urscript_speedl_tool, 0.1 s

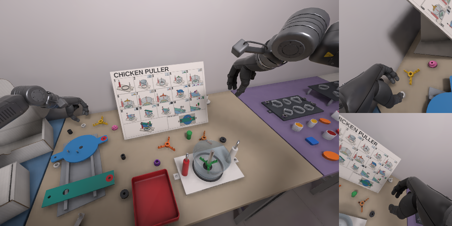R 223 261 418, 0 100 5, -10 -5 99, 24, tips 15 27 125, 24 67 125, 6 66 126, -10 40 66, -21 39 59. L -425 467 510, 2 100 4, -29 5 -96, 32, tips 15 -23 124, 24 -70 125, 6 -70 125, -10 -40 66, -22 -39 60. Base. Camera 548, 0 66 75, 100 0 0

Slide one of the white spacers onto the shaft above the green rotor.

speedl(in_tool([0.002, 0.004, 0.002, 0.00, 0.00, 0.00]), a=5) # right
rq_move(192) # right
set_thumb([0.000, 0.000, 0.000]) # right
set_index([0.000, 0.000, 0.000]) # right
set_middle([0.000, 0.000, 0.000]) # right
set_ring([0.000, 0.000, 0.000]) # right
set_little([0.000, 0.000, 0.000]) # right
speedl(in_tool([-0.039, -0.002, 0.094, 0.00, 0.00, 0.00]), a=5) # left
rq_move(170) # left
set_thumb([0.000, 0.000, 0.000]) # left
set_index([0.000, 0.000, 0.000]) # left
set_middle([0.000, 0.000, 0.000]) # left
set_ring([0.000, 0.000, 0.000]) # left
set_little([0.000, 0.000, 0.000]) # left
set_base([0.000, 0.000, 0.00])
